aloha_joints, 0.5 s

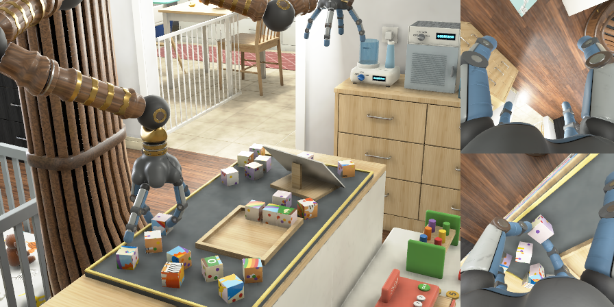R joints 80 86 -129 126 60 -64 57, 428 -413 53, 0 -3 -100, 100 -3 0, 37, tips 0 -29 179, 142 0 160, 0 28 178, -143 0 160. L joints 14 65 60 81 -58 -113 9, 574 755 290, 0 0 -100, 0 -100 0, 195, tips 0 110 179, 110 0 179, 0 -110 179, -110 0 179. Torso joints 466. Base. Camera 1180 -1656 801, -38 85 -37, 92 39 -4
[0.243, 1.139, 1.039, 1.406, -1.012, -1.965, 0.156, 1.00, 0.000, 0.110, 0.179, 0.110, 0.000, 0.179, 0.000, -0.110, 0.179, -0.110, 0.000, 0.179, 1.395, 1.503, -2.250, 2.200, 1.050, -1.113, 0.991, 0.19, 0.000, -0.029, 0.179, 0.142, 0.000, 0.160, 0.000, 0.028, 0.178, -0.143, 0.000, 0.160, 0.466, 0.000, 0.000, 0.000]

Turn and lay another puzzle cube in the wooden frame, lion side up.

[0.243, 1.138, 1.040, 1.406, -1.011, -1.964, 0.157, 1.00, 0.000, 0.110, 0.179, 0.110, 0.000, 0.179, 0.000, -0.110, 0.179, -0.110, 0.000, 0.179, 1.394, 1.535, -2.225, 2.226, 1.084, -1.121, 1.004, 0.11, 0.000, -0.026, 0.177, 0.132, 0.000, 0.168, 0.000, 0.023, 0.177, -0.133, 0.000, 0.168, 0.467, 0.000, 0.000, 0.000]
